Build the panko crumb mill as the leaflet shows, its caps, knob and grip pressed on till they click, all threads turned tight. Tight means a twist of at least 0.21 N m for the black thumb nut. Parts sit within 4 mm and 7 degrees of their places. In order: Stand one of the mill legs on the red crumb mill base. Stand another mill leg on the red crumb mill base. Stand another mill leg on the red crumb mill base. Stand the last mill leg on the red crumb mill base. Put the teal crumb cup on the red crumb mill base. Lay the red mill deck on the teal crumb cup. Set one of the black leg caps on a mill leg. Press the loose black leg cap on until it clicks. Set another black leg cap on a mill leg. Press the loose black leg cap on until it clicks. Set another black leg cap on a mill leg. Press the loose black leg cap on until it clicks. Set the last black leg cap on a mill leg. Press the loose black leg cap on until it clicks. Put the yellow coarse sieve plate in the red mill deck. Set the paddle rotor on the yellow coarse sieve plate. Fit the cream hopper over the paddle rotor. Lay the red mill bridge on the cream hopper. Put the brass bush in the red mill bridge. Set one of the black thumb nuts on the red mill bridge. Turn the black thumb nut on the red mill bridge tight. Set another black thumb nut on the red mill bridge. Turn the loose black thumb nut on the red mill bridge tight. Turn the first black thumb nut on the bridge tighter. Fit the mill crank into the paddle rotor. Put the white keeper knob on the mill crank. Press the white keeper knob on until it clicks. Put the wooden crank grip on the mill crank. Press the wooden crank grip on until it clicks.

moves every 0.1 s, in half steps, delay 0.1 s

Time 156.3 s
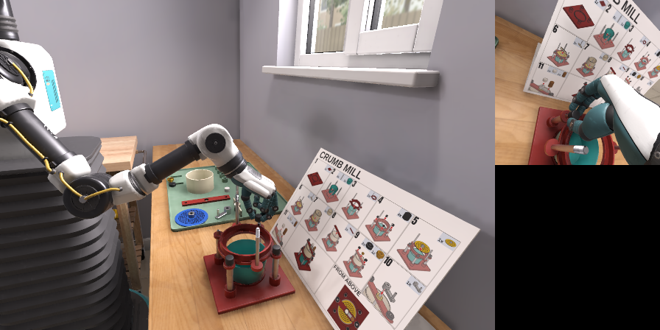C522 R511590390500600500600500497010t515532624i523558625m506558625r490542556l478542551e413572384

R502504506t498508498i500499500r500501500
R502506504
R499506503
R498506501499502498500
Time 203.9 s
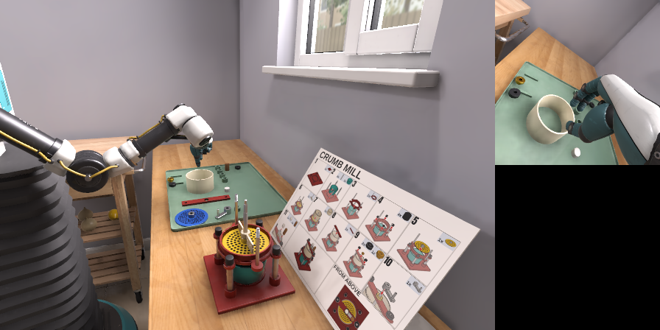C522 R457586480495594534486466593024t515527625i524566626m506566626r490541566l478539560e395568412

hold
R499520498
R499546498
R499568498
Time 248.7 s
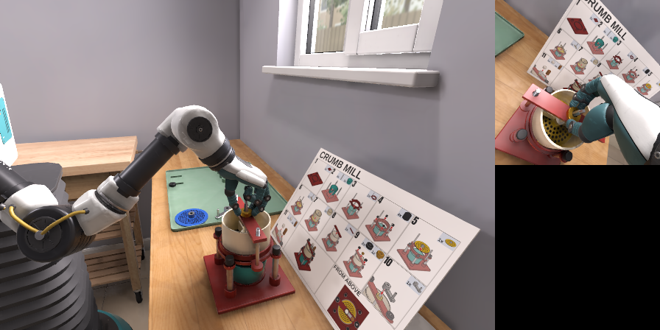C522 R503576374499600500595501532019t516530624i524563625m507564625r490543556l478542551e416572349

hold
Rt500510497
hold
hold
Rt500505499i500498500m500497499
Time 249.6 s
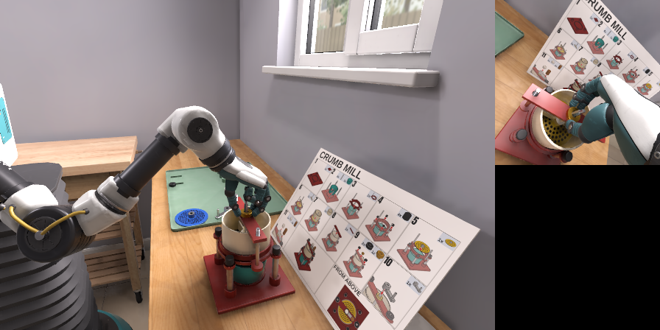C522 R503576374499600500595501532023t516528624i524565625m507566626r490543556l478542551e416572349

Rt499494500r500499504l501498505
Rm500504500l500498503
Rt500498500i499502500r500499506l501498505
R496484502l500499504
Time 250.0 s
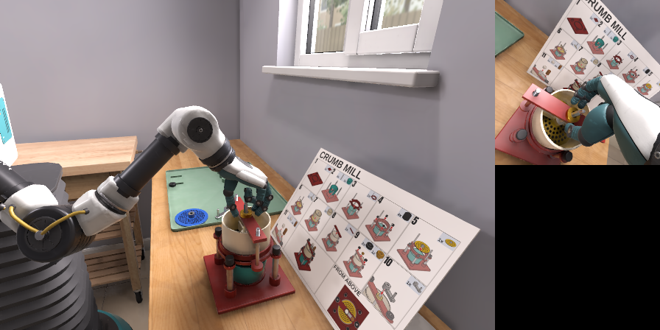C522 R503576374499600500595501532035t515522624i524571625m507572626r490542560l478540554e416572349

R496460502r500499505
R491442510500496500500
R483438527500486500500l501500502
R473462548500476500500
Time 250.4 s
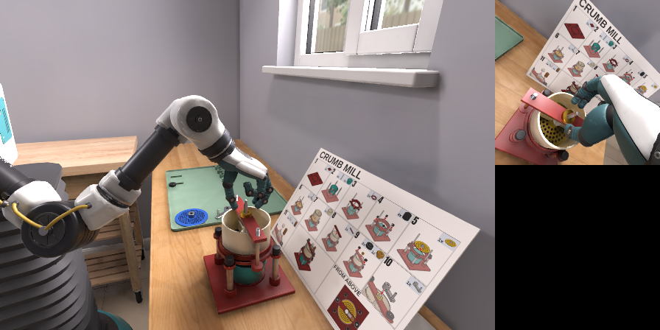C522 R502569375499600500594501534036t515521624i523572625m507572626r490540565l478539558e420569351

R464496565499468498500
R460522575499464498500
R457532579500462500500
R457532579500460500500
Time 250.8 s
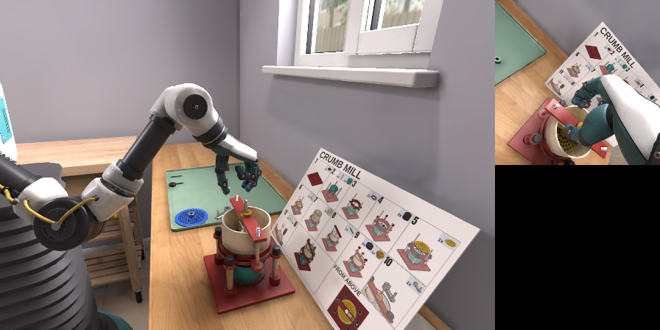C522 R495569388500600499584500554036t515521624i523572625m507572626r490540566l479539560e418573358

R458530576500462500500
R461528568500466500500
R469522556502472499500
R479512537502482499500
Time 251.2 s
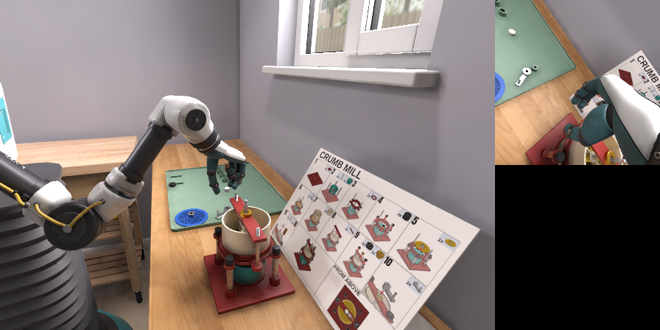C522 R487576403500600499567500574036t515521624i523572625m507572626r490540566l479539560e415579366

hold
R495498504500498500500
hold
hold
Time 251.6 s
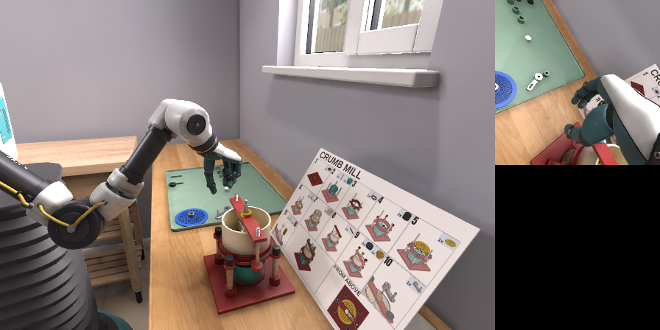C522 R486577406501600500563500578036t515521624i523572625m507572626r490540566l479539560e414579367

hold
B499501506
B497502518
B496503531
B494504541
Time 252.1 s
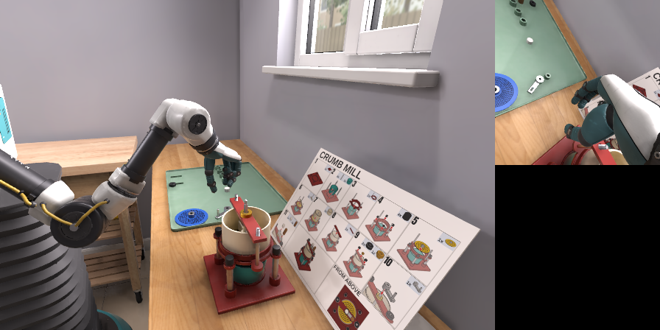C522 R485577412500600500560500580036t515521624i523572625m507572626r490540566l479539560e415579372

B492505552
B491505561
B490506567
B489506572
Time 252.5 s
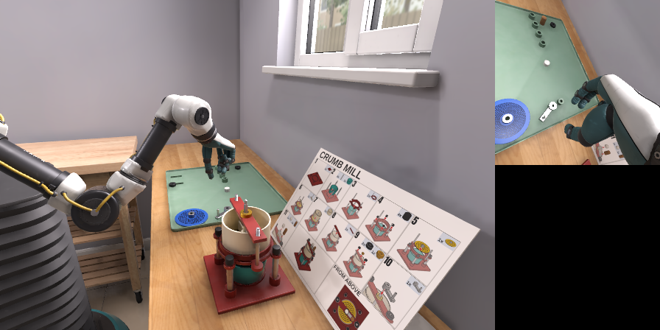C522 R477577439501600500546500589036t515521624i523572625m507572626r490540566l479539560e415579388

B489506575
B489507577
B489507575
B489506570
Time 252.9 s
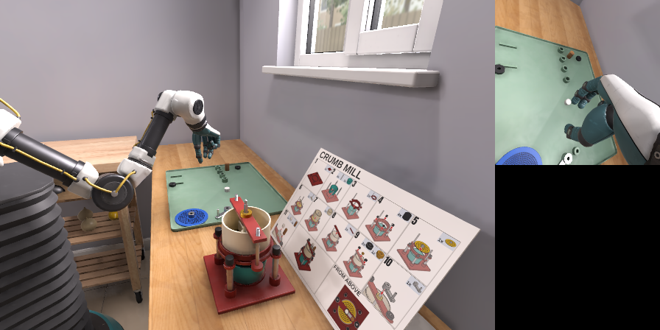C522 R460577473500600500525500597036t515521624i523572625m507572626r490540566l479539560e411579410

B490506564
B492505558
B493504548
B495503537
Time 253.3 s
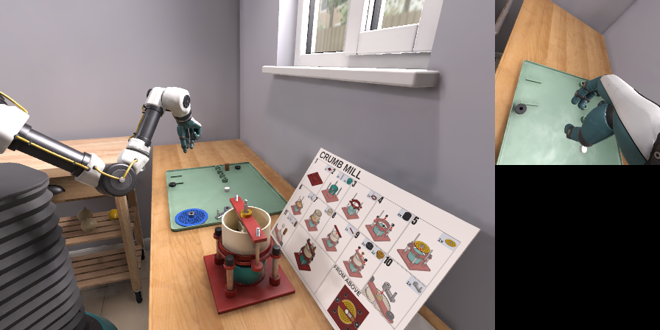C522 R440577497501600500506500600036t515521624i523572625m507572626r490540566l479539560e405579425

B497502524
B498501513
hold
hold
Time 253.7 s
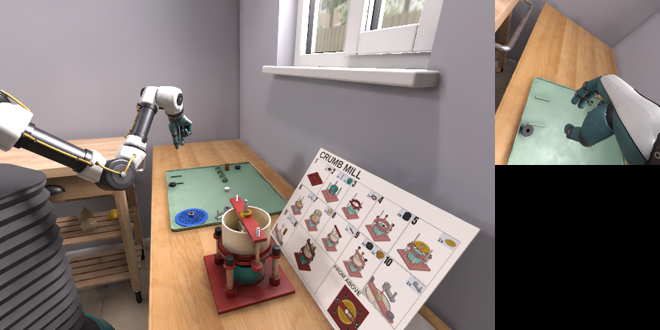C522 R433577504501600500499500600036t515521624i523572625m507572626r490540566l479539560e402579429

hold
hold
R495500498500498500500t500499500i500502500m500501499
R490524491500492500500
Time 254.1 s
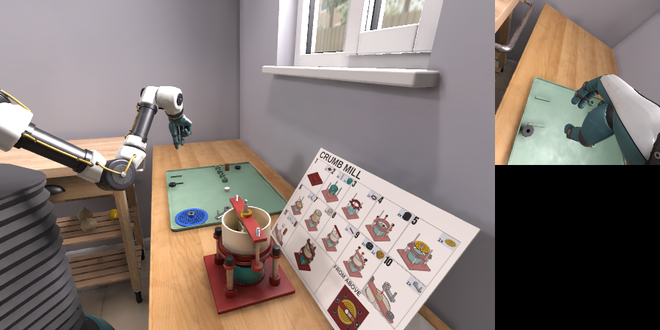C522 R433577504500600500499500600036t515521624i523572625m507572626r490540566l479539560e402579428

R482554484500484500500m500501500
R475580476500476500500t500499500
R469592474500470500500
R469600474500470500500
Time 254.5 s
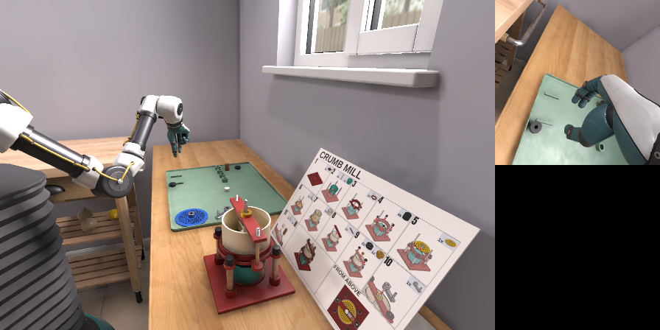C522 R429590501500600500486500599038t515520624i523574625m507574625r490540566l479539560e401586418

R470602476500470500500
R479592481500478500500
R487576490
R494554496500496500500
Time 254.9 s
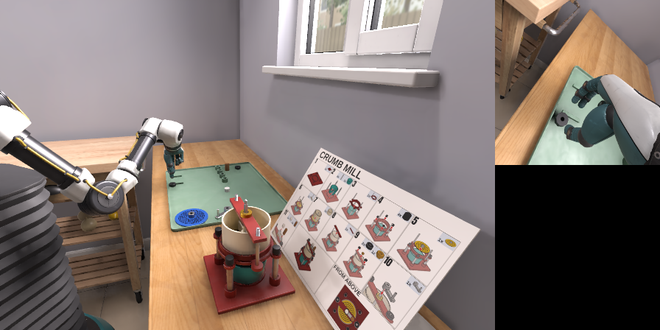C522 R425610496500600500469500595039t515520624i523574625m507574625r490540566l479539560e397592410

R495538498
R497516499
R497504499
R499498498
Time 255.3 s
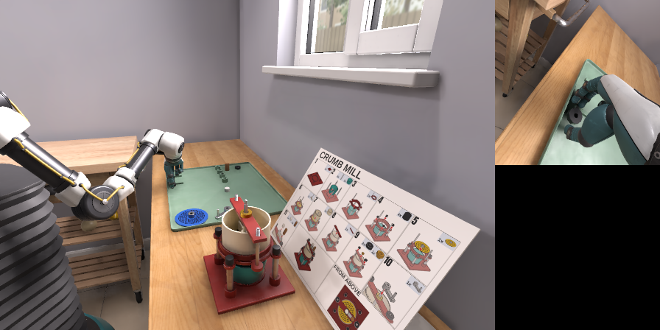C522 R424617496500600500468500595039t515520624i523574625m507574625r490540566l479539560e396593409

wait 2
Rt500511500i500489500
hold
R499498498t500502500i500497500
Rt500499499i500505499m500497499l500500499
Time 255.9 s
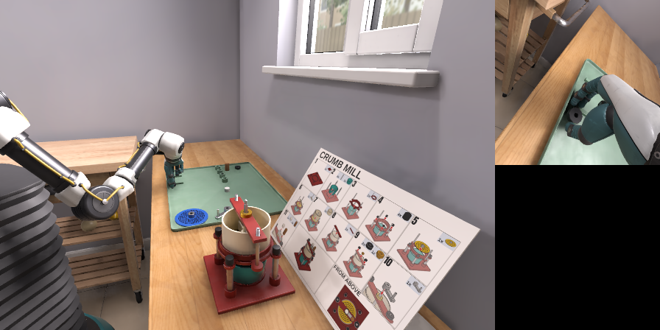C522 R424617496500600500468500595027t515527624i524565625m507574625r490540566l479539560e396593409

Rt500502499i500504500m499495499r500500497l500500497
Rt500505499i500499500m499493499
Ri500497500
Rr499501498l500501498
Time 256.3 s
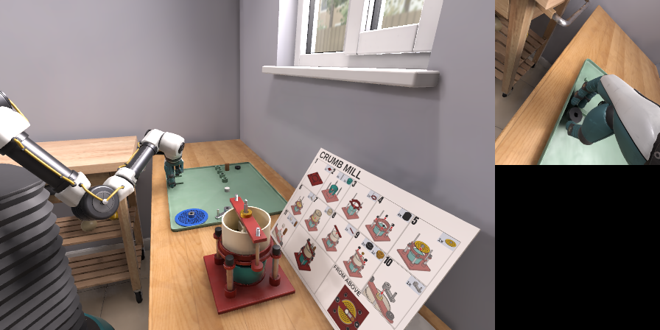C522 R424617496500600500468500595028t515527624i524569625m506573625r491540563l479539557e396593409

Rm500494499
Rr500501498
Rr500500499
hold
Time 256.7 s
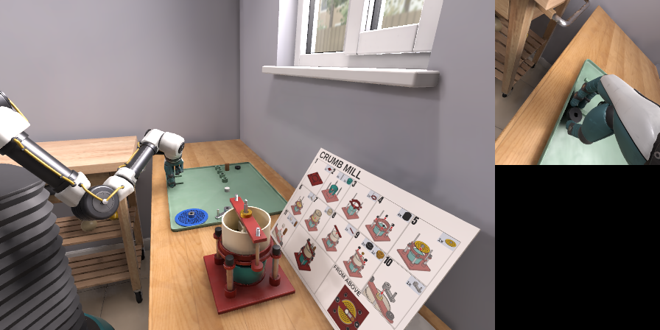C522 R424617496500600500468500595027t516528624i524567625m506573625r490541561l479540556e396593409

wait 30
Rt499503500
hold
Rt499503499
hold
